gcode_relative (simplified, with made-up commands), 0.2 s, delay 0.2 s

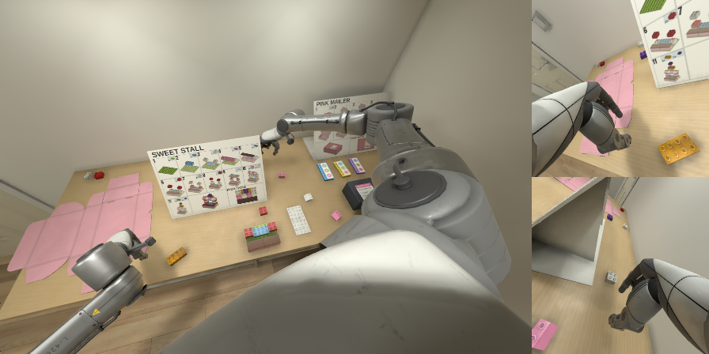R 666 -407 81, 5 -4 -100, 67 74 0, 29, tips 13 19 134, 16 83 136, 7 47 80, -11 44 71. L 494 214 102, 0 0 -100, -98 -21 0, 22, tips 14 -24 134, 16 -78 136, 7 -46 80, -11 -43 71. Base. Head -33 52. Camera 118 -41 735, 51 -33 -79, -54 -84 0

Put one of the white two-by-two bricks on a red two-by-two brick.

T1 G91 G1 X16.8 Y27.2 Z-4.7 A0.5 B0.8 C4.8 S29.6
T2 G91 G1 X-0.1 Y0.4 Z0.0 A0.0 B0.0 C0.0 S21.5
